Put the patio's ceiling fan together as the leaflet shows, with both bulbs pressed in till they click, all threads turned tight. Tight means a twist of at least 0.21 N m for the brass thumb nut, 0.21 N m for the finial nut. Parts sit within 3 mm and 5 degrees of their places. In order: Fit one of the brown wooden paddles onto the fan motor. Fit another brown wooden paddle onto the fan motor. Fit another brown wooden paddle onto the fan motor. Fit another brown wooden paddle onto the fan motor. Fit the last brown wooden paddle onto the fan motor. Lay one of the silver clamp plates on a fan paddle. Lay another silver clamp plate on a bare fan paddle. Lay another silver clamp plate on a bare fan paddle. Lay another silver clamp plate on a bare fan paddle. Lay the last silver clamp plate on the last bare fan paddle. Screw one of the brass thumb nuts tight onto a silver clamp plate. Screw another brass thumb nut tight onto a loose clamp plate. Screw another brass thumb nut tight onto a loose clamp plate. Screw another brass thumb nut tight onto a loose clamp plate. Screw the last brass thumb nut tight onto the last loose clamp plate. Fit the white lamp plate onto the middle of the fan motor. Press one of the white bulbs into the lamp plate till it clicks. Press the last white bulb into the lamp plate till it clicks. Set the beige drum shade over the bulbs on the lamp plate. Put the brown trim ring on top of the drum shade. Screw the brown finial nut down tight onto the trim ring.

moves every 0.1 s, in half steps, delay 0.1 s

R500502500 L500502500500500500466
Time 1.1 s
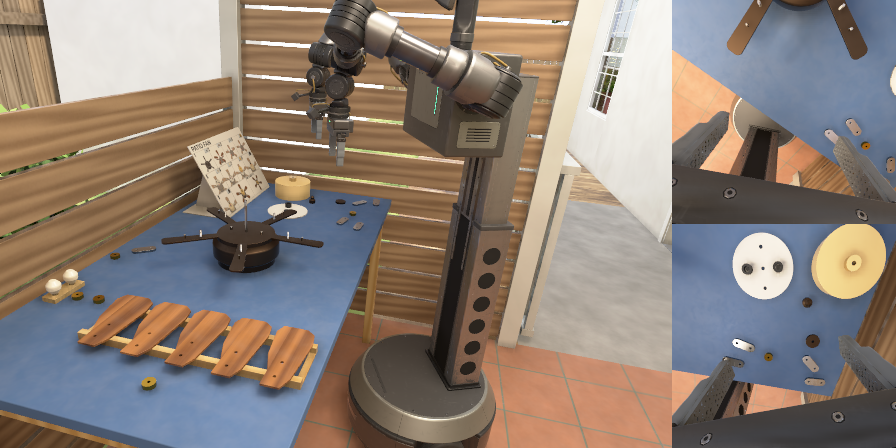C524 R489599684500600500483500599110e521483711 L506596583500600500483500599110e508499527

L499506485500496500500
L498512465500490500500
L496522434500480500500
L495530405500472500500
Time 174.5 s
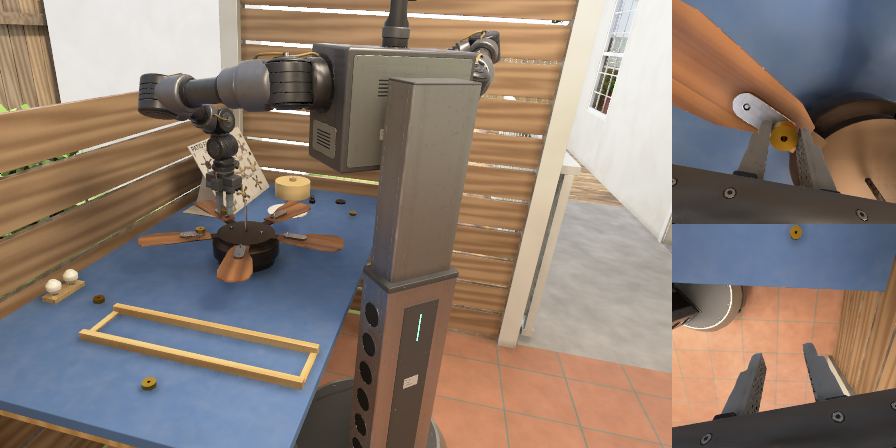C524 R571601653500600500499500600040e627511648 L419646590500600500582500443026e390550545

L502502499500634500500
L502502499500636500500
L502502499500634500500
L502502499500636500500e501476510
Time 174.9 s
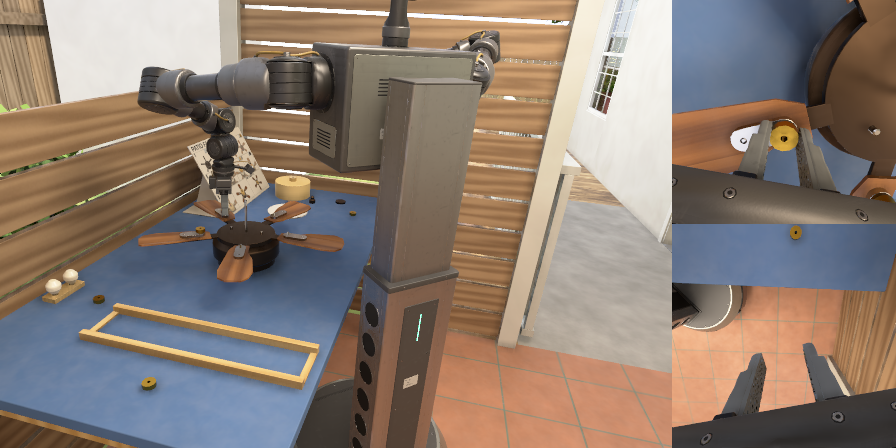C524 R571601653500600500499500600040e627511648 L419646591500600500507500400026e391547546

L502502499500634500500
L502502499500636500500
L502502499500636500500
L502502499500634500500e505474513
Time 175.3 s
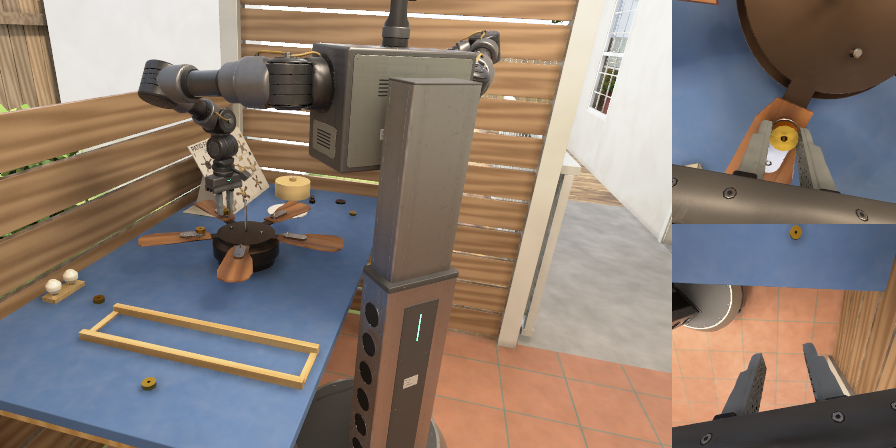C524 R571601653500600500499500600040e627511648 L419646591500600500427500431026e391543548

L502502499500636500500
L502502499500636500500e501490504
L501502497500636500500
L501502497500636500500
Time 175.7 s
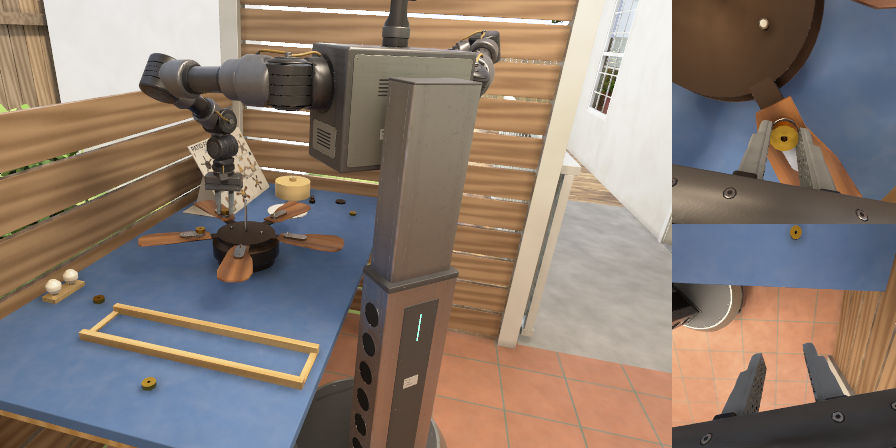C524 R571601653500600500499500600040e627511648 L419646591500600500401500514026e392540551

L501502497500636500500e500500500
L502502499500636500500
L502502499500634500500e499510496
L502502499500636500500
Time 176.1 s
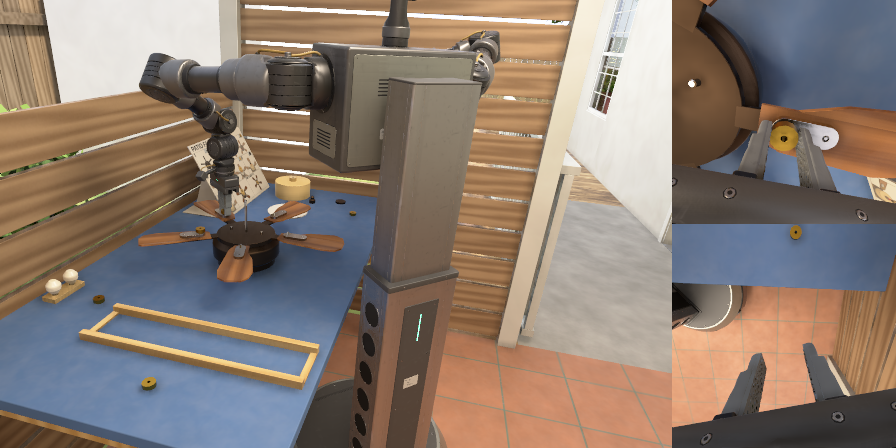C524 R571601653500600500499500600040e627511648 L419647591500600500448500585026e392540551

L502502499500636500500
L500502500500626500500
L500502500500586500500
L500502500500540500500
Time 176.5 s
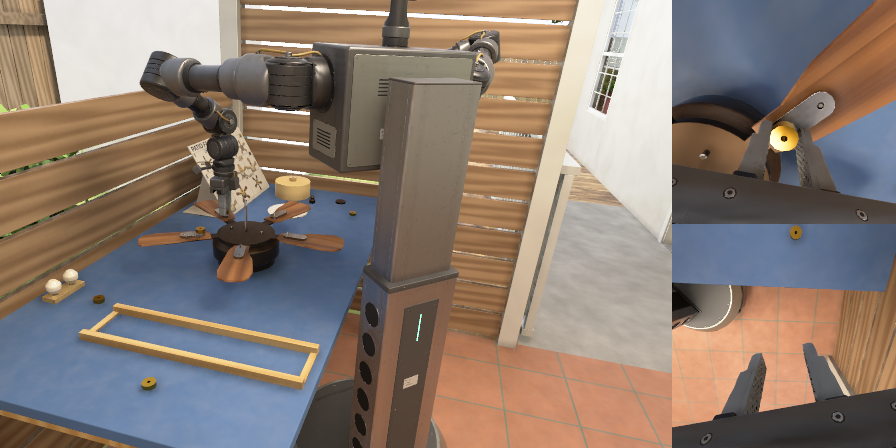C524 R571601653500600500499500600040e627511648 L419647591500600500530500595026e392538551

hold
hold
L500502500500450500510
L500502500500400500500
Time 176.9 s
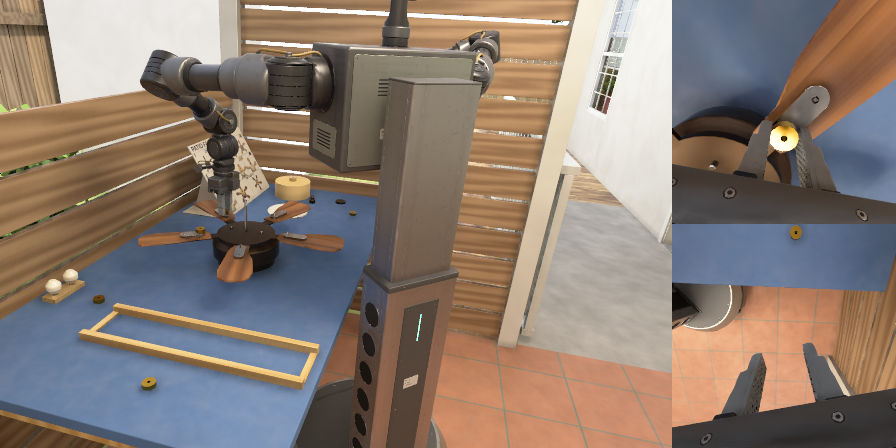C524 R571601653500600500499500600040e627511648 L419647591500600500537500593026e393538552

L500502500500370500500
L500504500500366500500e497520491
L499502498500366500500
L499502498500366500500
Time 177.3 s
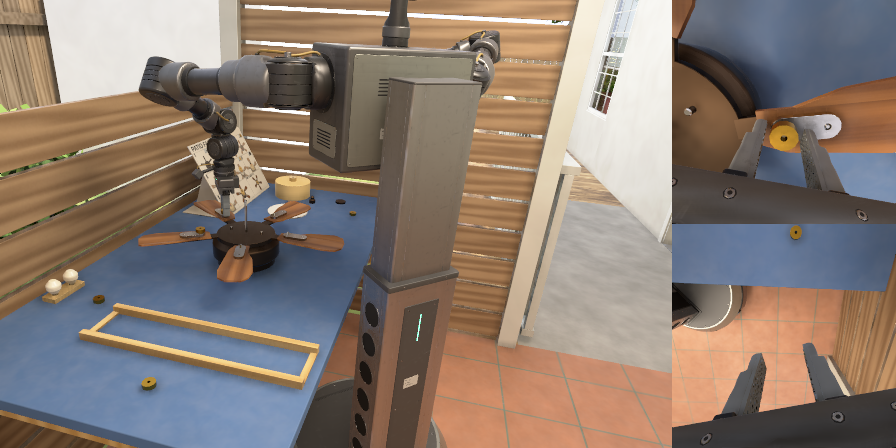C524 R571601653500600500499500600040e627511648 L419647591500600500456500590036e392542550

L500502500500366500500
L502502499500366500500e497516491
L500502500500366500500
L500502500500364500500
